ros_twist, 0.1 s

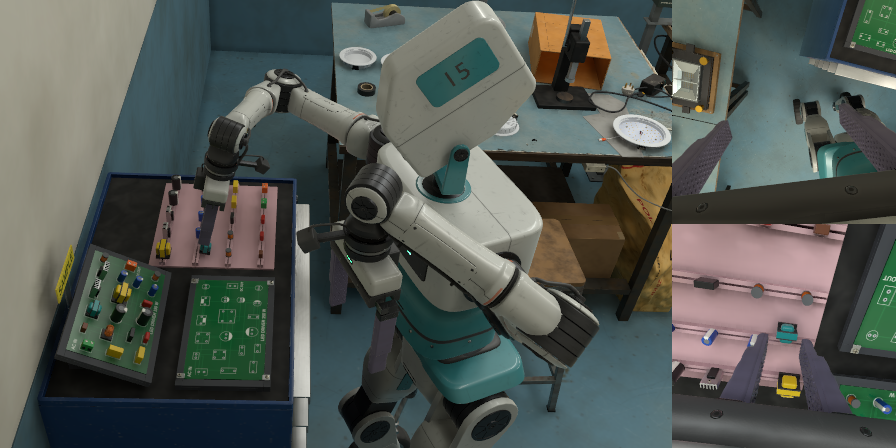R 436 -315 58, 19 -6 -98, 37 93 1, 38. L 365 259 322, 0 0 -100, 0 -100 0, 128. Base. Camera 763 949 1202, -34 -68 -65, -91 40 7

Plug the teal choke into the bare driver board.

right_twist: {linear: {x: -0.009, y: 0.011, z: 0.001}, angular: {x: 0.20, y: 0.43, z: 0.00}}
right_gripper: {position: 0.038}
left_twist: {linear: {x: 0.000, y: 0.000, z: 0.000}, angular: {x: 0.00, y: 0.00, z: 0.00}}
left_gripper: {position: 0.128}
cmd_vel: {linear: {x: 0.000, y: 0.000}, angular: {z: 0.00}}
